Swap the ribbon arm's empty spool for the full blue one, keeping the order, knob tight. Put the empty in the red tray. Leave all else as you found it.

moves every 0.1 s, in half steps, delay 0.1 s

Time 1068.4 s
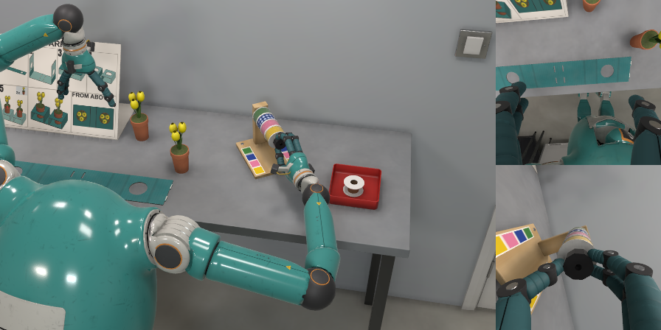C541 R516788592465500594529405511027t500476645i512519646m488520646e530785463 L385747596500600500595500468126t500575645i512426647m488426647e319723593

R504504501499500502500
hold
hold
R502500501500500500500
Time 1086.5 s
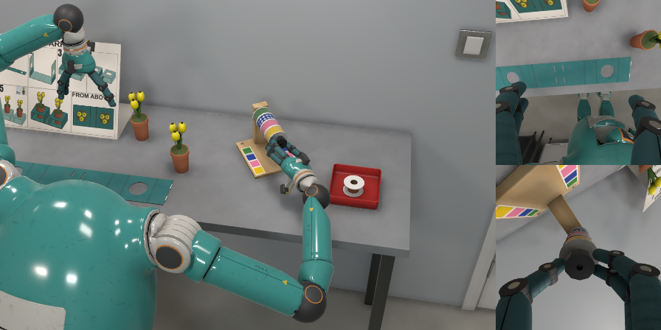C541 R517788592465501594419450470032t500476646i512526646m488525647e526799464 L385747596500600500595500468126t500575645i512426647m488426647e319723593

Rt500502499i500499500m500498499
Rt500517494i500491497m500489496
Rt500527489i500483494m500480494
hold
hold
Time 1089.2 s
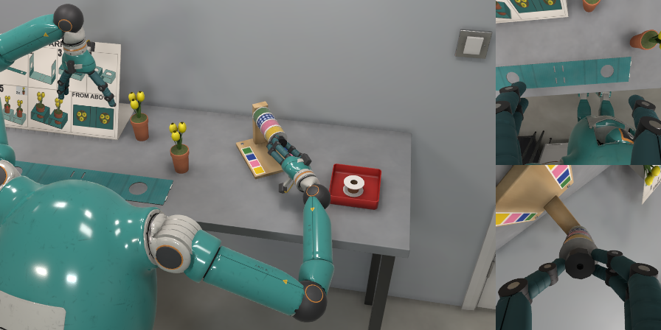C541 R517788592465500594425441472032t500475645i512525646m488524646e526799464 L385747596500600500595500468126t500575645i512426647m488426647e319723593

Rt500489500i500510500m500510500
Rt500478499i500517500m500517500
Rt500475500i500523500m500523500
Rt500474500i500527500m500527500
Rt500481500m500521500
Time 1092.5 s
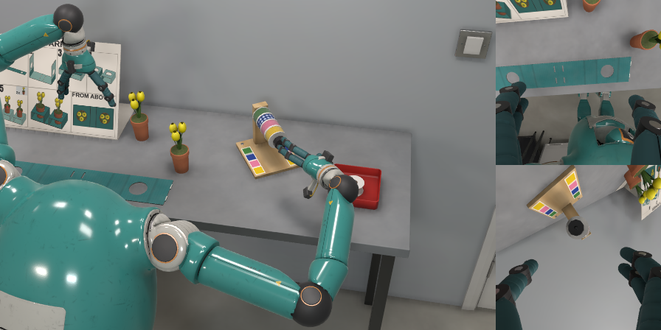C541 R529773567465525590417448482105t500438646i512561647m488561647e526775446 L385747596500600500595500468126t500575645i512426647m488426647e319723593

hold
hold
hold
hold
hold
hold
hold
hold
hold
hold
hold
hold
hold
hold
hold
hold
hold
R500498500
hold
R500500500
done
